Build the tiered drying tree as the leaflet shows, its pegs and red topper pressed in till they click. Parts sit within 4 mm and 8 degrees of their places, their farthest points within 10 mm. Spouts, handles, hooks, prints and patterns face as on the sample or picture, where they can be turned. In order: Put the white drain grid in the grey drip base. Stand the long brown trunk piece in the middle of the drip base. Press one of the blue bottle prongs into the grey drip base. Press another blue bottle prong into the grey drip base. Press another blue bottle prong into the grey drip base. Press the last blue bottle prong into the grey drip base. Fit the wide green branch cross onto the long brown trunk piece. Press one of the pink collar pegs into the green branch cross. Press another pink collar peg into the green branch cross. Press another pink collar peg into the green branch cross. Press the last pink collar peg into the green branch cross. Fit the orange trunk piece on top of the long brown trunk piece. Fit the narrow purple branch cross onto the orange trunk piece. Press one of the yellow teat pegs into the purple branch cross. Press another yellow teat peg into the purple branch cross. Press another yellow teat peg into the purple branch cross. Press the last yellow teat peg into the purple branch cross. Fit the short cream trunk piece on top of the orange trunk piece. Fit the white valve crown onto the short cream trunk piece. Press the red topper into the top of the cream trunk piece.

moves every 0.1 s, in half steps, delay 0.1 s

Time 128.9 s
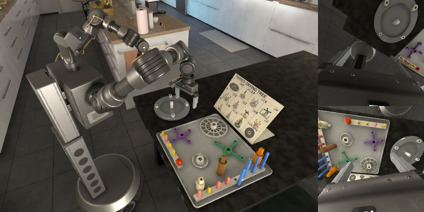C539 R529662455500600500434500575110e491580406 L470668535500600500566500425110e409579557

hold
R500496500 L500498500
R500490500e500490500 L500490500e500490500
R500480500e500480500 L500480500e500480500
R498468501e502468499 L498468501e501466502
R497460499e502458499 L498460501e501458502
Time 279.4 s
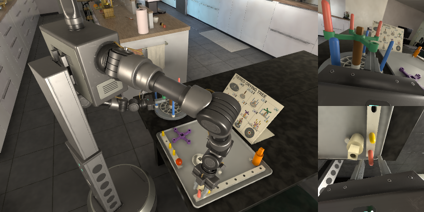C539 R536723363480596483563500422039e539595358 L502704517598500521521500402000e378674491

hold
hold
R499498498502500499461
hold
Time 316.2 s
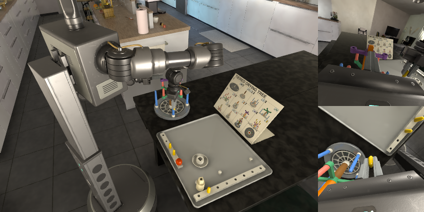C539 R518688486500600500464500407013e552589446 L500666531600500504504500400000e370675512

R543424593
R537424595e481440549
R531424600e474442556
R523426603e467444561
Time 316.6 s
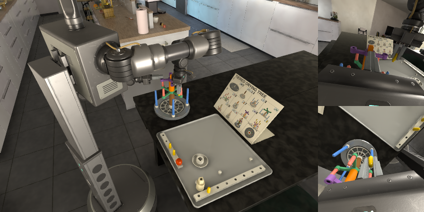C539 R525676501499600500464500407013e549581452 L500666531600500504504500400000e370675512

R517426603
R513432603
R512444597
R511460589
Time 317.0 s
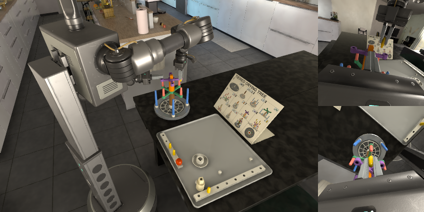C539 R528662521499600500464500407013e542571464 L500666531600500504504500400000e370676512

R509488563
R505512539
R502520514
hold
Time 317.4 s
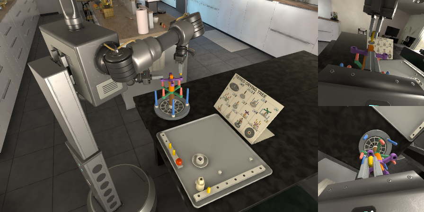C539 R529661532500600500464500407013e534570474 L500666531600500504504500400000e370676512

hold
hold
hold
R500510500501498502500 L498504501
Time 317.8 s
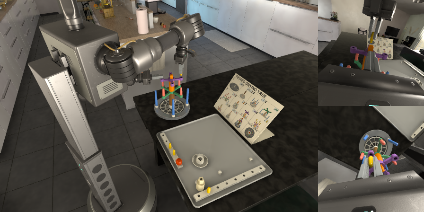C539 R529661532500600500464500407013e534571475 L500666531600500504504500400000e370676512

R500518500 L500508500
R500524500501500502500 L502510499
R500522500 L501506497
R500520500 L499504498501500502500
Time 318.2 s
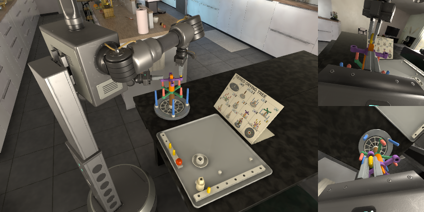C539 R529665532499600501465500406013e534574475 L500668531600500504504500400000e370676512

R500518500 L497506499
R498520501 L498508501500500504500
R498524501 L500512500499500507500
R500528500 L501516502499500509500
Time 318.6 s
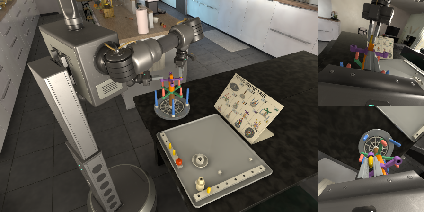C539 R529667532499600501465501407013e534575475 L500668531600501504504500400000e370675512

R500532500 L501522502499500509500
R500536500 L501526502498502512500
R500542500 L501530502498502512500
R501544502 L502532504498500512500
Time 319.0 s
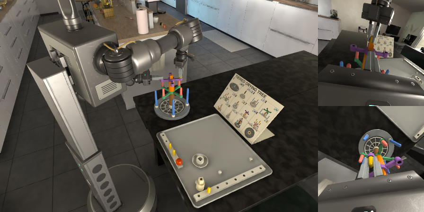C539 R529668532500600502465502407013e534576476 L500668530600503503503501400000e371675513

R501542502 L502530504
R501532502497498503500 L502522504498500505500
R500520500 L502514504498500501500
R501512502 L502508504497500499500
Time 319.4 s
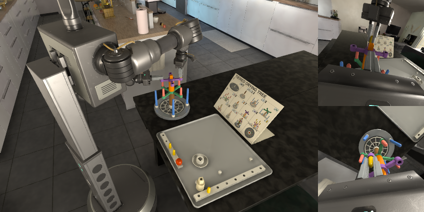C539 R529668532500600502465501406013e534576476 L500668530600501504504501400000e371676512

R500506500 L501504502500500500500
R500504500499498503500 L501504502500500500500
hold
hold
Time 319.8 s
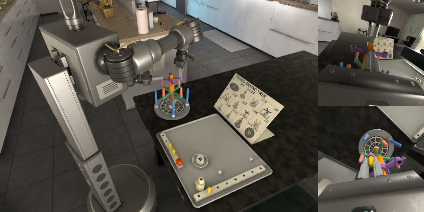C539 R529668533499600501465501406013e534576475 L500668531600500504504500400000e370676511

hold
R499502498 L500498500
R499500498499500503527 L500492500
L500490500
R500498500500500500500
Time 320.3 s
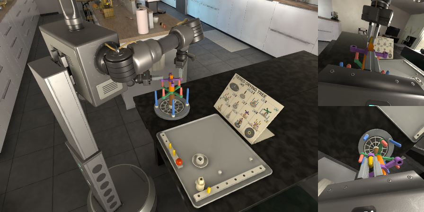C539 R529668532499600501466500406013e534576475 L500667531600500504504500400000e370676511

hold
hold
hold
hold
